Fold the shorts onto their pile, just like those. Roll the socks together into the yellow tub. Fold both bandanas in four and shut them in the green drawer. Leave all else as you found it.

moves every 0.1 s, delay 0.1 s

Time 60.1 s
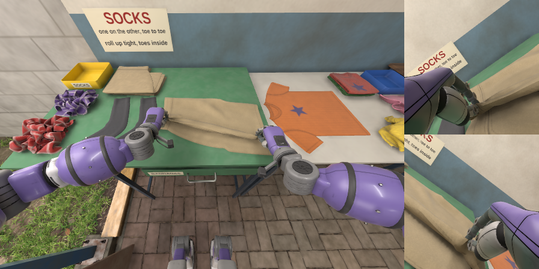C555 R556612324500585553500447585000t515551620i523559626m503556625r488551622e616555243 L456613347500585553500553415000t519451621i524439627m504447624r488449622e394570260 E500555

R500500496496500500500t502499500i498491497m502498498r500505500 L500500498496500500500t497499499i496511496m500499500r500495500
R500499498495500500500t501484504i499500499m501504499r500508500 L500499498495500500500t496514503i497502499m500493502r500492500
R500499498495500500500t501484504i500498499m501502499r500506500 L500499498495500500500t496514503i497503499m500494502r500494500
R500499498495500500500t500479504i500504499m500507500r500508500 L500499498495500500500t497518503i498497499m501490502r500492500
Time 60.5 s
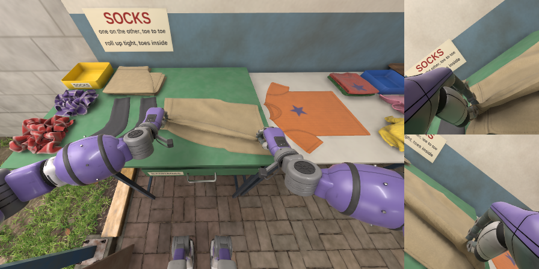C555 R556613322500587549500451587000t515547621i521559626m504557625r488556622e617554242 L456613346500587549500549413000t517455622i522440626m504445624r488444622e393569260 E500555

R500499498495500500500t500491502i500503500m500504501r500504500 L500499498495500500500t499507501i499498499m500497500r500498500
R500499498495500500500t500493500i500507500m500506500r500507500 L500500499495500500500t500507500i500493500m500494500r500494500
R499499499495500500500t500500499i500503500m500502500r500503500 L500500499495500500500t500501500i500497501m500499500r500498500
R499499499495500500500t500496499i500506500m500506500r500506500 L500499499495500500500t500505500i500493501m500494500r500493500
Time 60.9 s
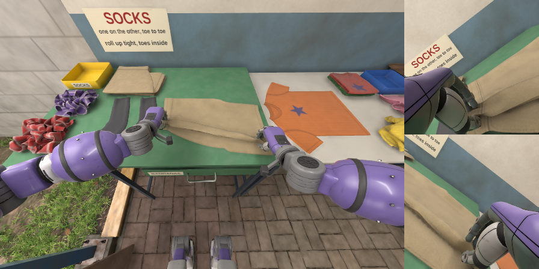C555 R556612321500591542500458591019t515529625i521562625m504563625r488563622e617552243 L456612345500591542500542409018t515470624i521438625m504437625r488438622e393567262 E500555

R500500499495500500500t500498500i500503500m500503500r500502500 L500499499495500500500t500502500i500498500m500498500r500497500
R500500499495500500500t500494500i500506500m500506500r500506500 L500499499495500500500t500506500i500494500m500493500r500493500
R500499500495500500500t500497500i500503500m500503500r500503500 L500499499495500500500t500501500i500499500m500499500r500499500
R500499500495500500500t500493500i500506500m500506500r500507500 L500499499495500500500t500506500i500494500m500494500r500495500
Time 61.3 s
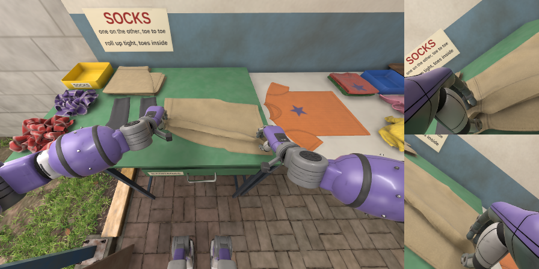C555 R556612320500594535500465594028t515526624i521568625m504569625r488569622e618551244 L456612344500594535500535406027t515474624i521432626m504432626r488431622e393566263 E500555

R500499500496500500500t500497500i500503500m500502500r500503500 L500499499495500500500t500502500i500498500m500499500r500499500
R500499500496500500500t500493500i500506500m500506500r500506500 L500499499495500500500t500507500i500493500m500494500r500494500
R500499500495500500500 L499499499496500500500t500506500i500494500m500494500r500494500
hold
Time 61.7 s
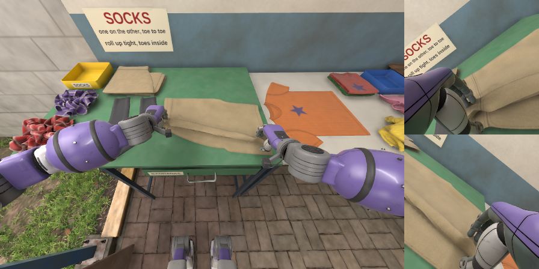C555 R556612320500596529500471596040t515520624i521574625m504574625r488575622e618550245 L456612344500596528500528404037t515479624i521427626m504427626r488427622e393564265 E500555

L500500500499500500500
hold
hold
R498499507496500500500t500498500i500503500m500503500r500503500e498498509 L503499507496500500500t501502500i500499500m500499500r500498500
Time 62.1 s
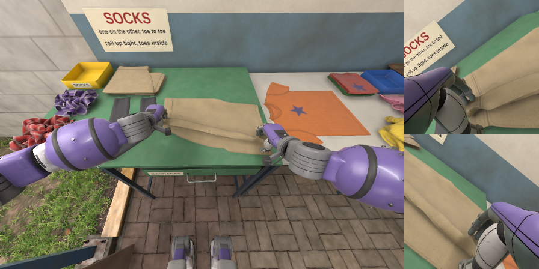C555 R556612320500597526500474597047t515516624i521577625m504577625r488578622e618550245 L456612343500597526500526403046t514484624i521423626m504422626r488422622e393564265 E500555

R496498513492500500500 L507498513492500500500
R495498515490500500500t500495500i500505500m500505500r500505500 L508498514490500500500t500505500i500495500m500495500r500495500
R495498513490500500500t500497500i500502500m500502500r500502500 L508498512490500500500t500502500i500498500m500498500r500499500e512493520
R496498510491500500500t500495500i500505500m500505500r500505500 L507497510491500500500t500506500i500494500m500494500r500494500
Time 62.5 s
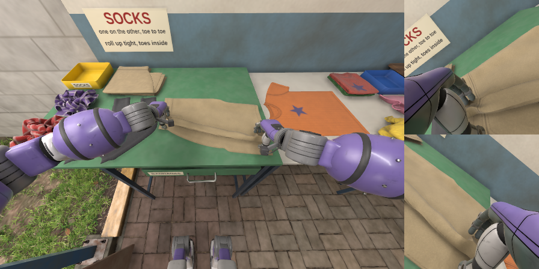C555 R554612324500599516500484599052t515513624i521581625m504581625r488581622e616550251 L458612347500599516500516401051t515486624i521421626m504420626r488419622e396563271 E500555

R496498508491500500500t500498500i500502500m500502500r500502500 L506498509491500500500t500502500i500498500m500498500r500498500
R496499506490500500500t500495500i500506500m500505500r500506500 L506499507491500500500t500506500i500494500m500494500r500494500
R495499505490500500500t500498500i500502500m500502500r500502500 L505500506490500500500t500502500i500498500m500498500r500498500
R495499504490500500500t500494500i500506500m500506500r500506500 L505499505490500500500t500507500i500494500m500494500r500494500
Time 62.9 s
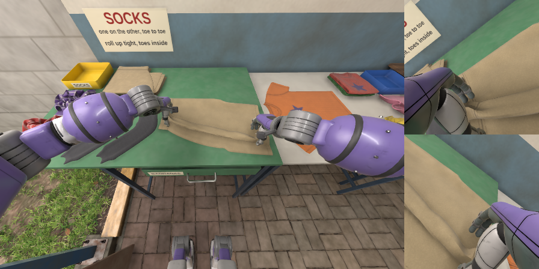C555 R552611327500600502500498600061t515509624i521585625m504585625r488586622e613550257 L461611351500600502500502400060t515491624i521416626m504415626r488415622e401560278 E500555

R497500503491500500500r500504500 L504500503491500500500t500505500
R497504501495500500500 L504504500495500500500
R497507497 L503507498
R497509494 L502509496
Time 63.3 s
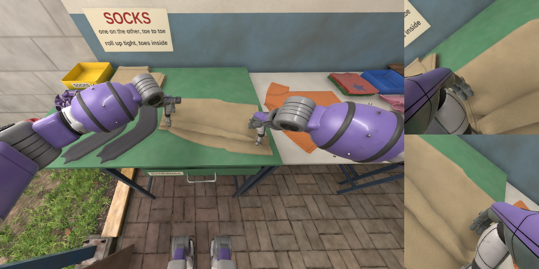C555 R551611328500599490500510599072t515504624i521591625m504591625r488591622e610551262 L463611351500599490500490401072t515497625i521410626m504410626r488409622e406559282 E500555

R497508493 L502508495
R497505493 L503505494
R497502492 L503502493
R498501491 L502501493
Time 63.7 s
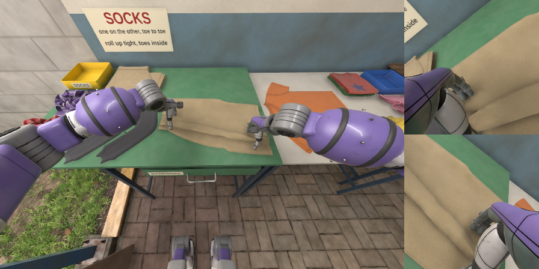C555 R549615325500599490500510599073t515503624i521591625m504591625r488591622e610552261 L464615349500599490500490401072t515497625i521410626m504410626r488409622e406561281 E500555

R498501491 L502500492
R498500491 L502500491
R498500490 L503501490
R498500489 L503501488
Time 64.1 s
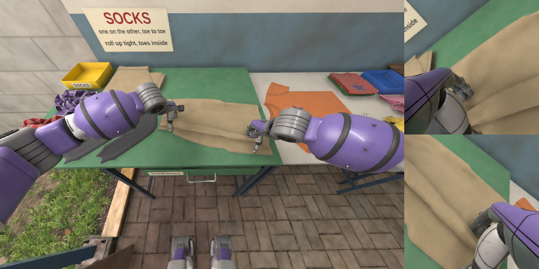C555 R548615321500599490500510599073t515503624i521591625m504591625r488591622e611553260 L465615346500600490500490400073t515497625i521410626m504409626r488409622e405562280 E500555

R498500488 L502500487
R498500488 L502500488e495498498
R498500487e503497497 L502500487
R498500487e503496497 L502500486
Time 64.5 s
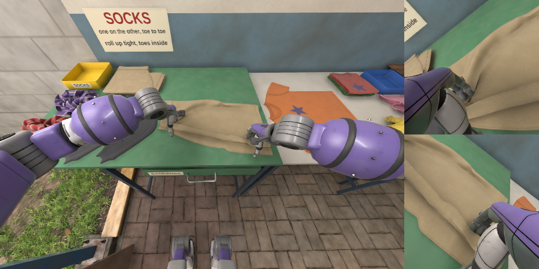C555 R547615316500599490500510599073t515503624i521591625m504591625r488591622e612552258 L466615341500600490500490400073t515497625i521410626m504409626r488409622e403562278 E500555

R498500486 L503500484
R498501485 L503500483
R499500485 L502501483
R499500484 L502501482
